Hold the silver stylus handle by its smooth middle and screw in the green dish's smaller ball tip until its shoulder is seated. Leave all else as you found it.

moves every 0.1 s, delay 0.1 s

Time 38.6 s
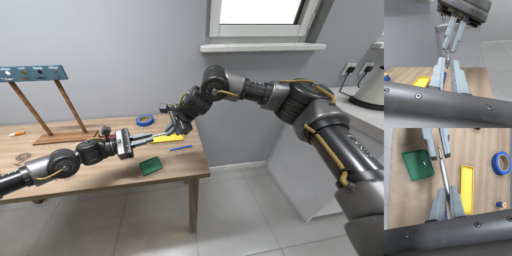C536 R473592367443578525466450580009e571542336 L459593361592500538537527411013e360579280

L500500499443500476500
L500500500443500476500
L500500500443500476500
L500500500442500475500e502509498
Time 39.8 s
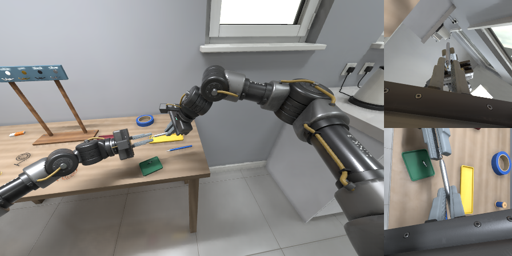C536 R473592367443578525466450580009e571542336 L458593361592500539476422557013e363592277

L501500500442501476500
L500500499442500475500
L499499500442500476500e504510498
L500500499442500476500
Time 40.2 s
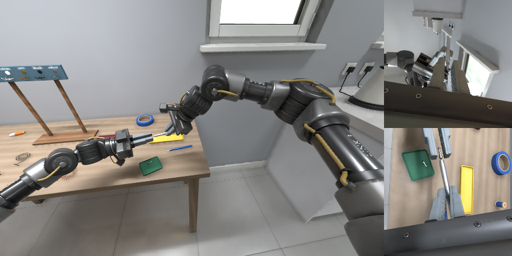C536 R473592367443578525466450580009e571542336 L458593361592500539461494592013e364596276

L500500500443501476500
L501500500443500476500e506511499
L500500500443500475500
L500500500443500476500
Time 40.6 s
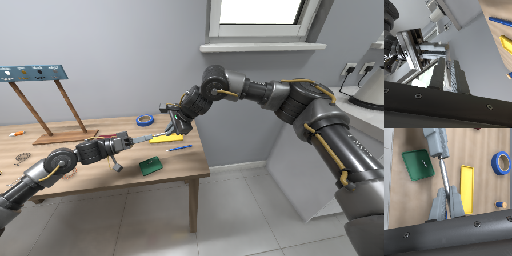C536 R473592367443578525466450580009e571542336 L458592361592500539472570566013e367600276

L500500500443500475500
L500499500446500477500e507509500
L501500500464500484500
L500499500485500493500
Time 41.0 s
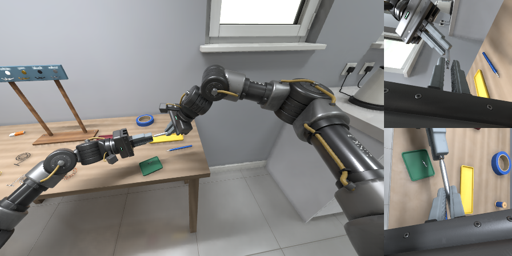C536 R473592367443578525466450580009e571542336 L458593361592500539501600499013e370605276

L500500500497500499500
L500500500500501500487
hold
hold
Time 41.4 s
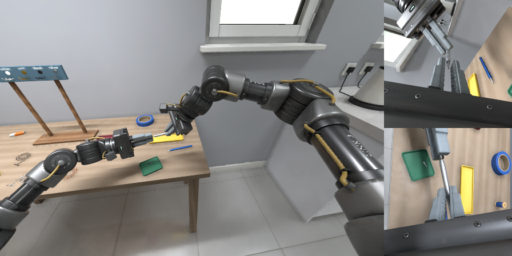C536 R473592367443578525466450580009e571542336 L458593361592499539504600493006e370606276

hold
L500500499504500502500
L500500499521499510500
L500500500541499518500
